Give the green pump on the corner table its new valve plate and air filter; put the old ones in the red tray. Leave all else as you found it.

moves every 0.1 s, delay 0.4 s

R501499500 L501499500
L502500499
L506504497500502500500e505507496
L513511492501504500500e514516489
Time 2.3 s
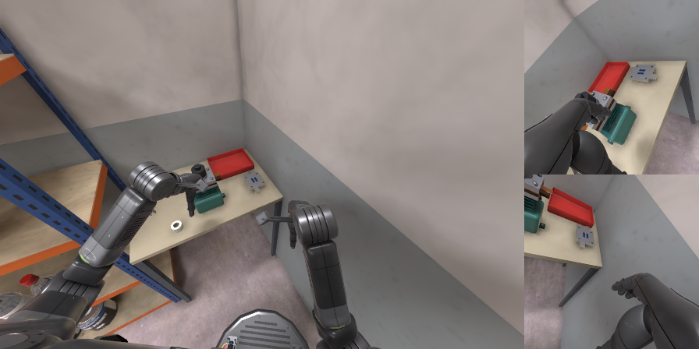C544 R522622319500600500509500600096t515488623i521606624m504606625r487607622l472604602e543630246 L443617342500600500491500400096t515512623i521394624m504394625r487393622l472396602e395609268 E505544

L520518486501506499500e523525481
L524524480502506499500e532532472
L526527475502506499500e539535463
L523529471501505499500e545535454
L520528468e549530448
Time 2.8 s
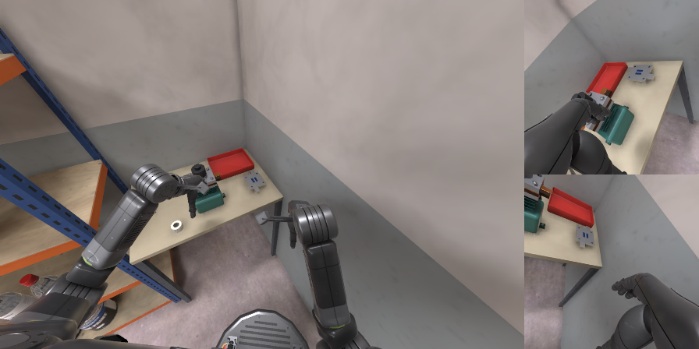C544 R522621319500600500509500600096t515488623i521606624m504606625r487607622l472604602e543629246 L446620341500600501488501401096t515512623i521394624m504394625r487393622l472396602e400614265 E505544

L513526467e549524446
L508523467499499501500e546516447
L503519471499498502500e540509455
L501514477498498502500e531504465
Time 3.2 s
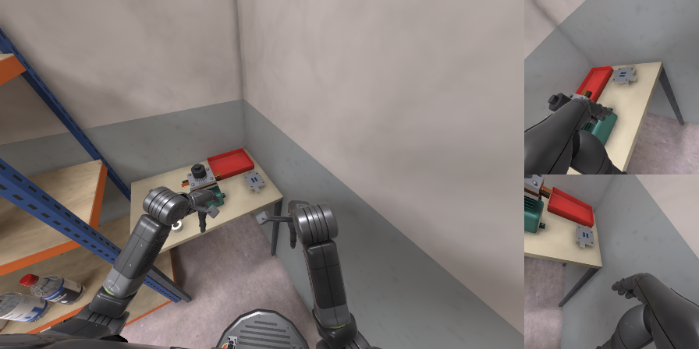C544 R522621319500600500509500600096t515488623i521606624m504606625r487607622l472604602e543630247 L455632330503600502480503402096t515512623i521394624m504394625r487393622l472396602e416627249 E505544

L500509486e520501479
L500504494499499501500
L500501499
hold
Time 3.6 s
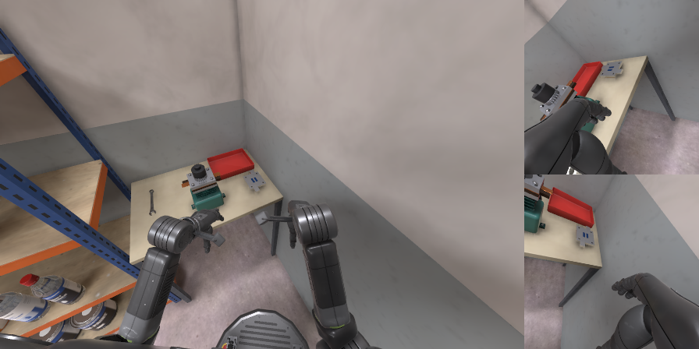C544 R522621319500600500509500600096t515488623i521606624m504606625r487607622l472604602e543630247 L457640318501600501482501402096t515512623i521394624m504394625r487393622l472396602e432632231 E505544

hold
hold
hold
hold
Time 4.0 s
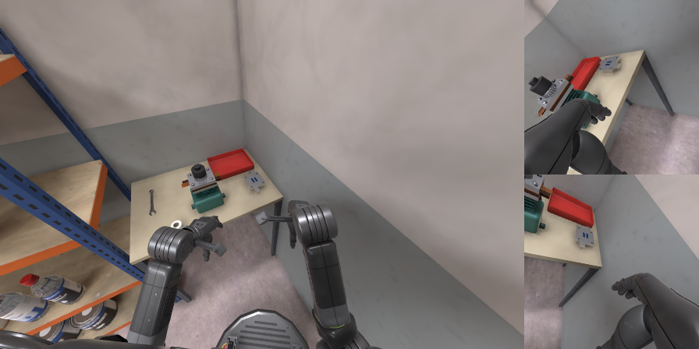C544 R522621319500600500509500600096t515488623i521606624m504606625r487607622l472604602e543630247 L457641316500600500483500401096t515512623i521394624m504394625r487393622l472396602e435632228 E505544

L501499501
hold
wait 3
Re510500504
Re514500506
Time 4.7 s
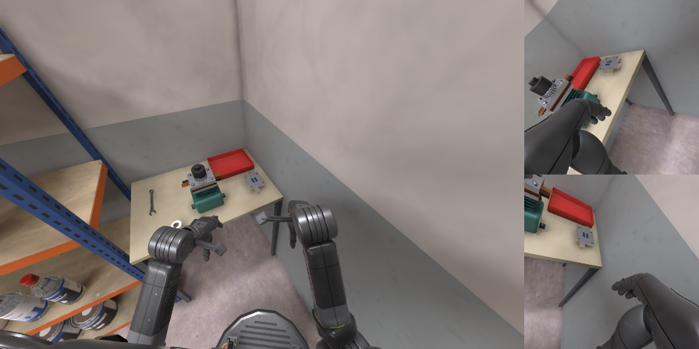C544 R522621319500600500509500600096t515488623i521606624m504606625r487607622l472604602e543630247 L457641316500600500483500401096t515512623i521394624m504394625r487393622l472396602e435632228 E505544

hold
hold
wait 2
B500501503
B501503510
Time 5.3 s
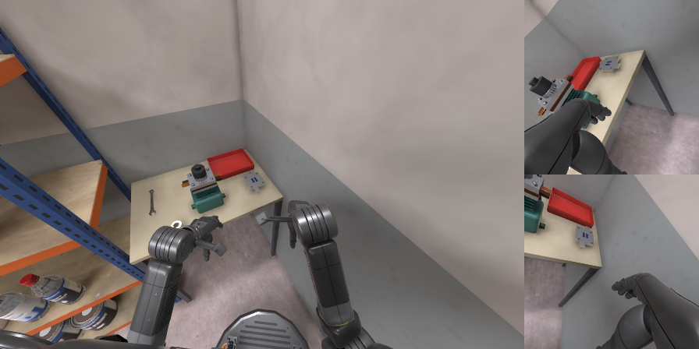C544 R522622319500600500509500600096t515488623i521606624m504606625r487607622l472604602e546630248 L457641316500600500483500401096t515512623i521394624m504394625r487393622l472396602e434632228 E505544

B502506520
B503509530
R499500501 B504512539
B505514548
B506517556
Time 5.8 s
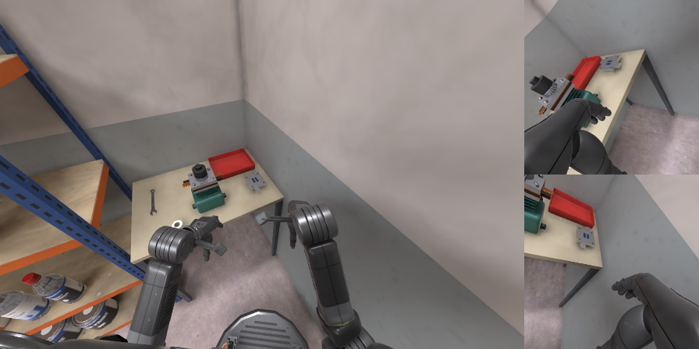C544 R522621319500600500509500600096t515488623i521606624m504606625r487607622l472604602e545630249 L457641316500600500483500401096t515512623i521394624m504394625r487393622l472396602e434632228 E505544

B507519563
B507521570
B507522575
B507524580
